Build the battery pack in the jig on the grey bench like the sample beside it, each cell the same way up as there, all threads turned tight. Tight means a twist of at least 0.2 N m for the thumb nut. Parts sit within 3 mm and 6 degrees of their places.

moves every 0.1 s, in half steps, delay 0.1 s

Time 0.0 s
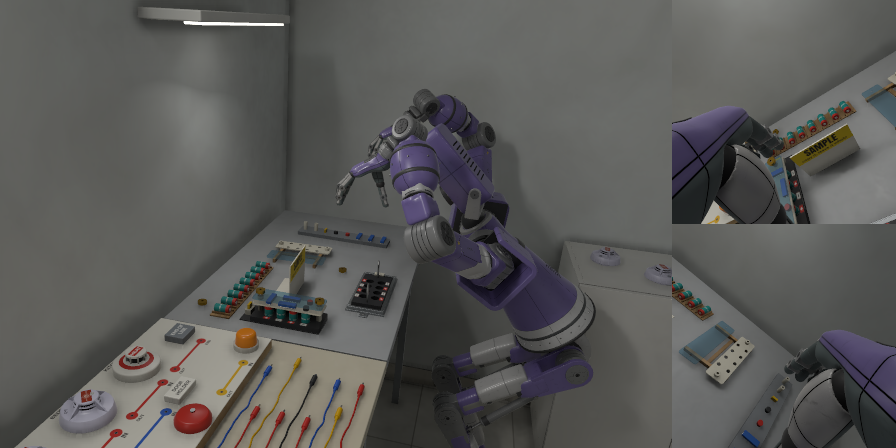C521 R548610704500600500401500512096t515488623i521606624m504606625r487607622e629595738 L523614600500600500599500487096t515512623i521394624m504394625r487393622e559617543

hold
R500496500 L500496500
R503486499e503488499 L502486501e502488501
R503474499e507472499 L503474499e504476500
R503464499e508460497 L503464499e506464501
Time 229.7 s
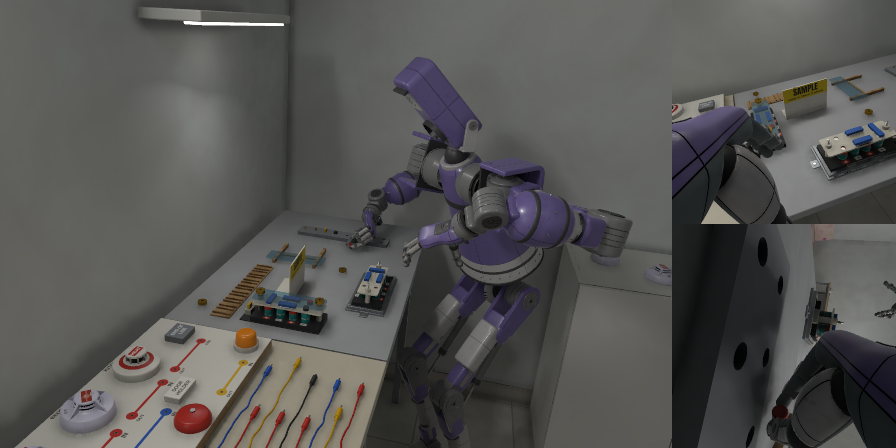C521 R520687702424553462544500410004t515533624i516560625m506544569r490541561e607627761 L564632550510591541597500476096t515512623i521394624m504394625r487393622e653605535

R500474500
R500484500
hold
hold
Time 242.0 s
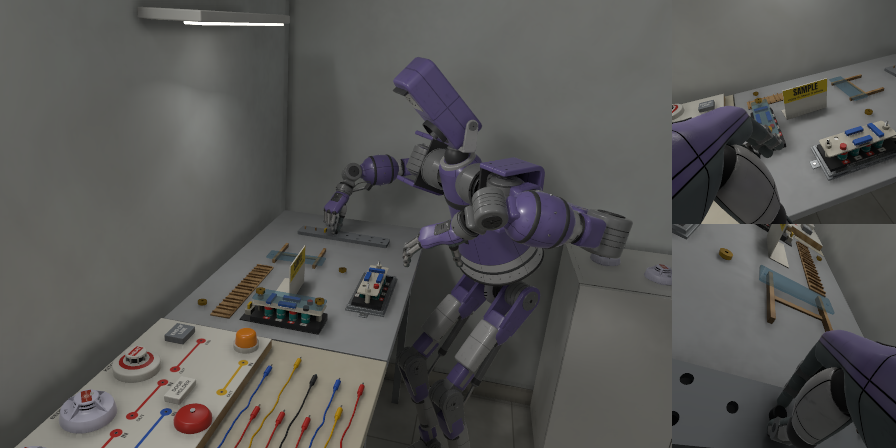C521 R506685730500600500441500419004t515534625i515562625m506543574r490540566e590628766 L564632550510591541597500476096t515512623i521394624m504394625r487393622e653605535

Rt501507497i501493498m500500497r500500498
Ri501492498r500500497
Rt501507498i501492498m500500497
R500496500m500500497r500500497
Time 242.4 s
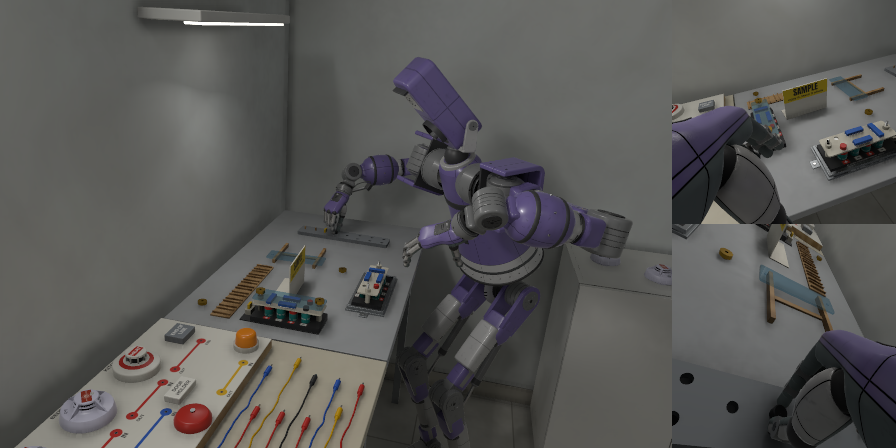C521 R506685730500600500442500419003t515535624i515562625m507544572r490540564e590628766 L564632550510591541597500476096t515512623i521394624m504394625r487393622e653605535

R500492500m500500497r500500497
R500484500t500507498m500500497e503502499
R500482500m500500497r500500497
R500488500
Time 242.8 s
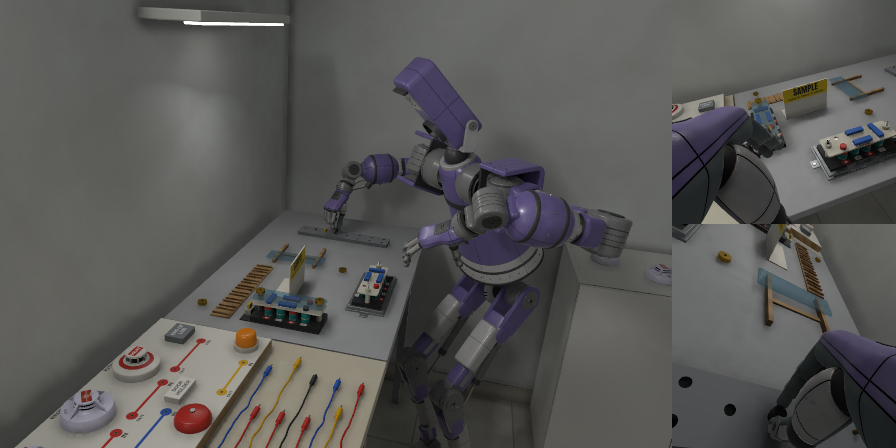C521 R506683730500600500441500419003t515535624i515561625m507544568r490540561e590628766 L564632550510591541597500476096t515512623i521394624m504394625r487393622e653605535

Rm500500497r500501498
hold
hold
R495486487501502498500m500501499r500501499
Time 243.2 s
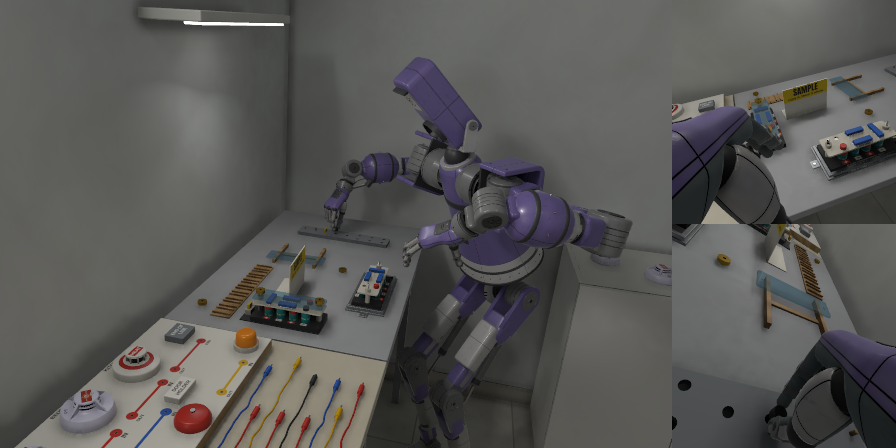C521 R506682730500600500441500419003t515535624i515561625m507544565r490541559e590628766 L564632550510591541597500476096t515512623i521394624m504394625r487393622e653605535

R491472467503504497500
R483464435510508493500e455478513
R478464407514510489500e421474515
R476466382515514487500e389464513
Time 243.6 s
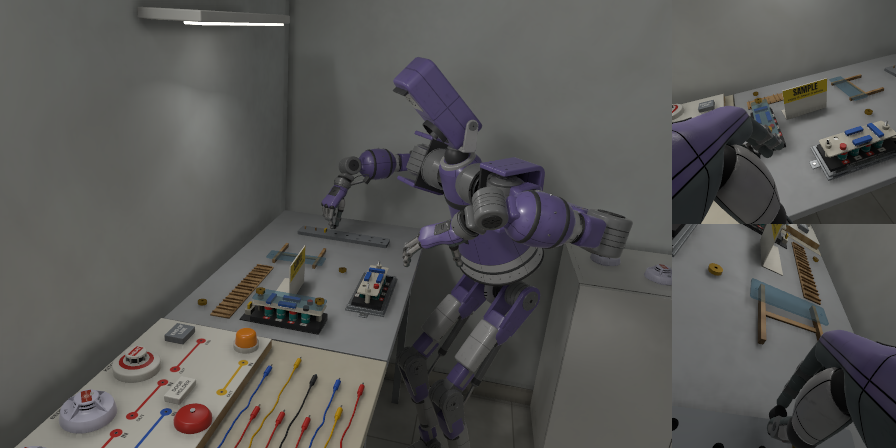C521 R504676721504600504438506422003t515535624i515561625m507545564r490542558e585625767 L565632550510591541597500476096t515512623i521394624m504394625r487393622e653605535

R481474373515516487500e365458503
R486478366512518488500e346454486
R490480366509520491500e339450463
R498482363508520493500
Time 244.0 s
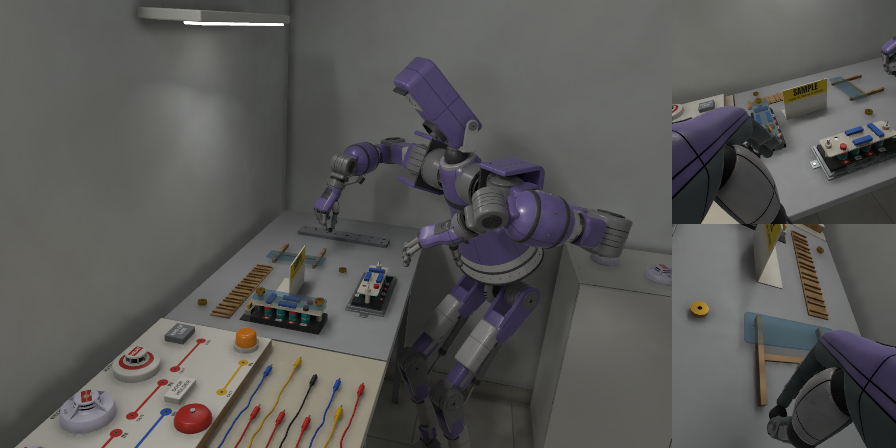C521 R501671694514598514431520430003t515535624i515561625m507545564r490542558e557616767 L564632550510591541597500476096t515512623i521394624m504394625r487393622e653605535

R503484367505520494500
R508486365502520495500
R514488366501520498500e371442378
R521490367499520502500e387446366
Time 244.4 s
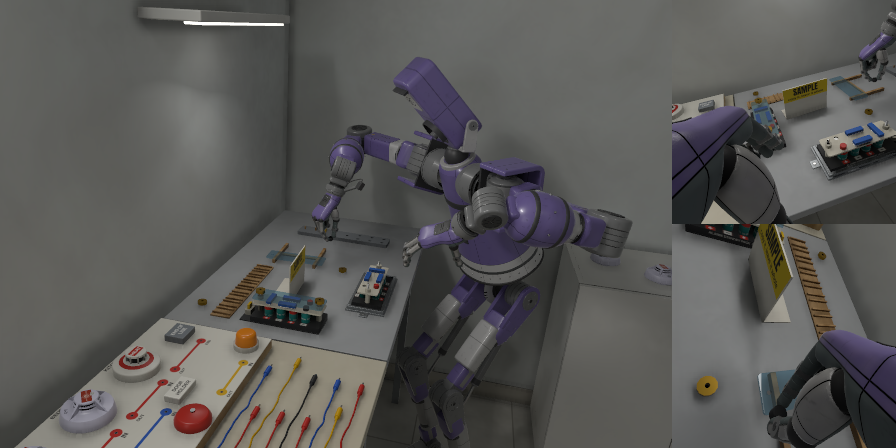C521 R503667666521597516423526442003t515535624i515561625m507545564r490542558e524604751 L564632550510591541597500476096t515512623i521394624m504394625r487393622e653605535

R526490369497520503500
R534492371495522506500
R543496370493522510500
R550498375491520516500e459486337
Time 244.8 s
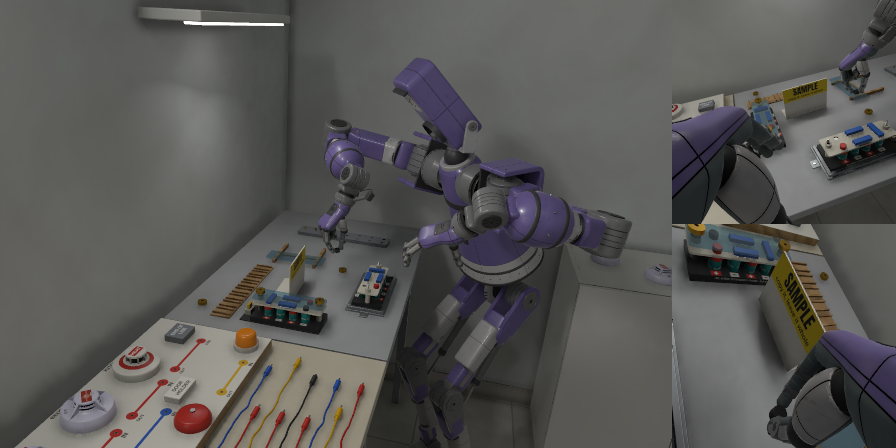C521 R509666638519598511414522454003t515535624i515561625m507545564r490542558e503595720 L564632550510591541597500476096t515512623i521394624m504394625r487393622e653605535

R558500377489520519500e479492324
R563504384490520522500e498502319
R565510395490518522500e520514329
R556518420492514518500e526520365
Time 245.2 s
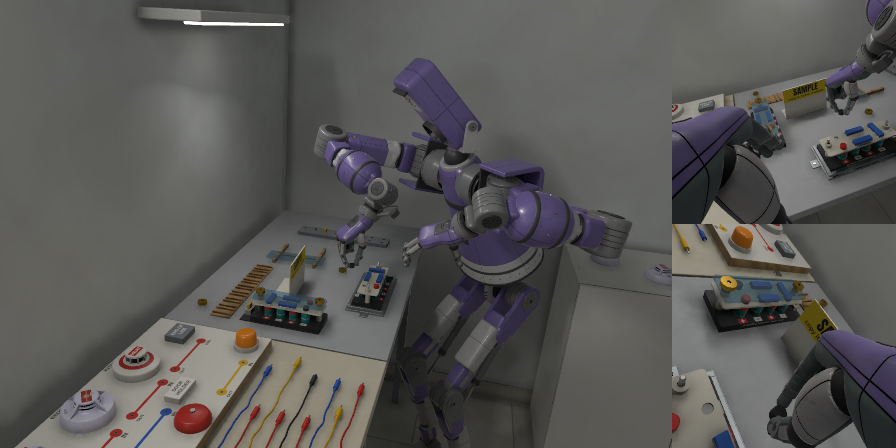C521 R521666613506600503406507466003t515535624i515561625m507545564r490542558e499594683 L564632550510591541597500476096t515512623i521394624m504394625r487393622e653605535

R544520445493510515500e527520400
R525524474496504509500
R509520491
R500512500
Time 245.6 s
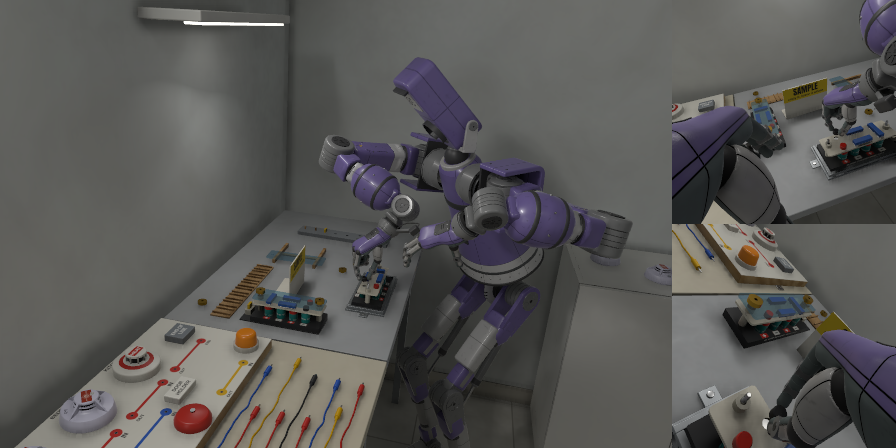C521 R529671603497600499404497471003t515535624i515561625m507545564r490542558e504598661 L564632550510591541597500476096t515512623i521394624m504394625r487393622e653605535

hold
hold
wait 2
R502500501501502498500
R504502502
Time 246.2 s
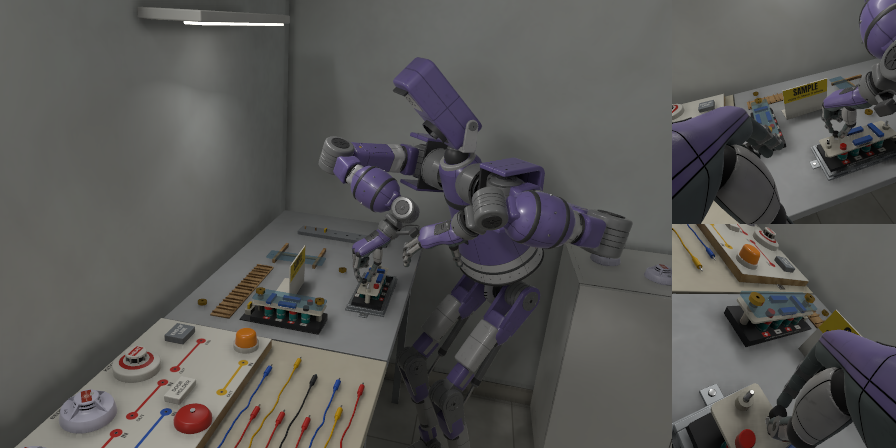C521 R529672603497600499404497471003t515535624i515561625m507545564r490542558e504599661 L564632550510591541597500476096t515512623i521394624m504394625r487393622e653605535

R504504502
R502506501
R500506500
R500506500
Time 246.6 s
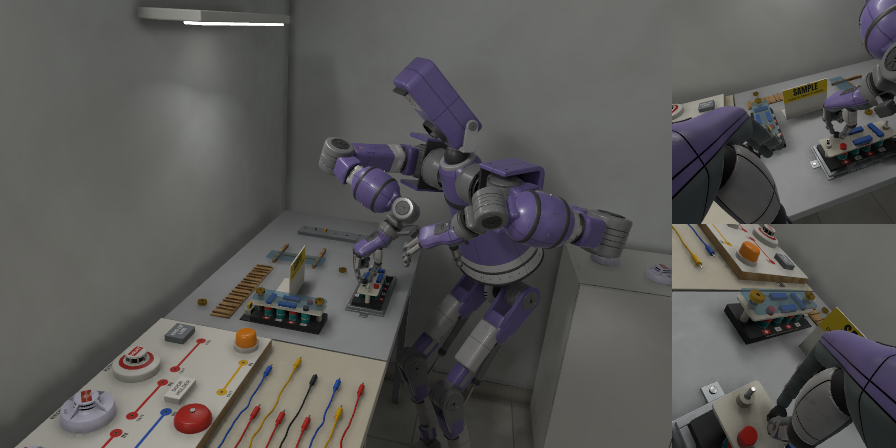C521 R529672603498600499404498472003t515535624i515561625m507545564r490542558e504600660 L564632550510591541597500476096t515512623i521394624m504394625r487393622e653605535

R500504500
R500504500
R500504500
R500506500
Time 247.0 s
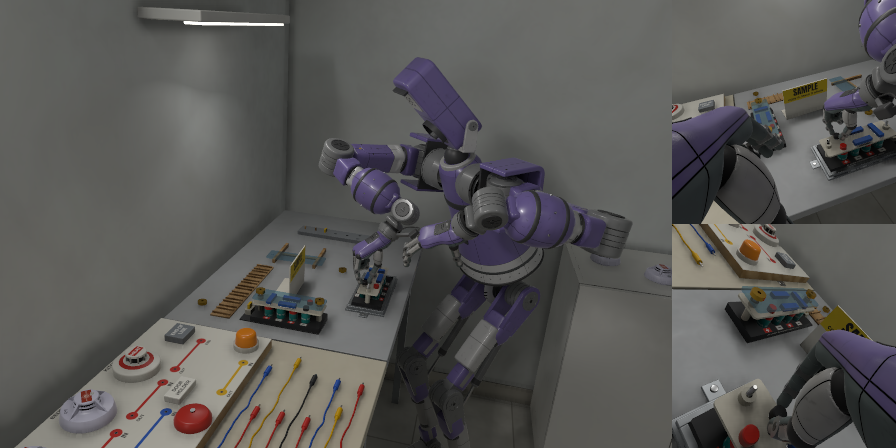C521 R529673603498600499404498472003t515535624i515561625m507545564r490542558e504601660 L564632550510591541597500476096t515512623i521394624m504394625r487393622e653605535

R500506500
hold
hold
Rt501505499i501495499r500501500
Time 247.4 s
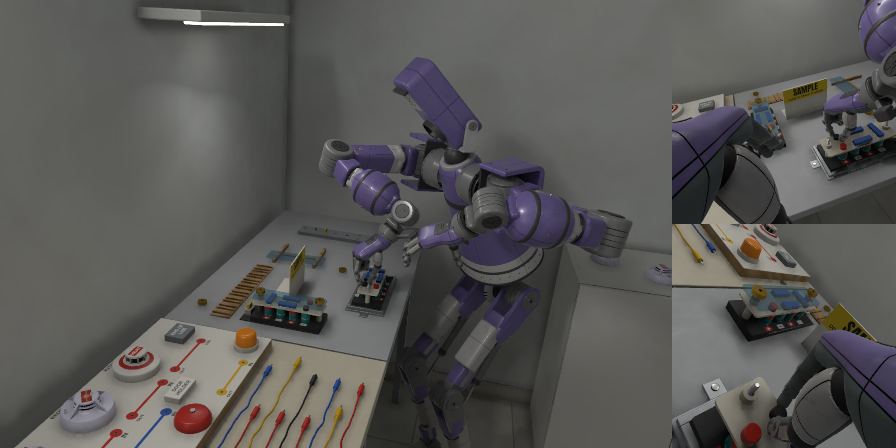C521 R529674603498600499404498472003t515535624i515561625m507545564r490542558e504601660 L564632550510591541597500476096t515512623i521394624m504394625r487393622e653605535

Rt500502500i500498500r500501500
Rt500499500i500501500r500499500
Rt500498500r500499500
Rt500497500i500501500
